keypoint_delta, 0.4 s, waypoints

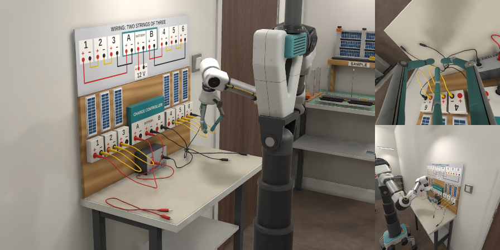R 90 657 2255, -1 95 32, -100 -1 0, 20, tips 0 -16 199, 15 9 200, -14 8 200. Base. Camera 1631, 0 27 96, 100 0 0

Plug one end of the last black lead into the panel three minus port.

R573525568490512405513512438t500502500i498499500m501499500 B500500500
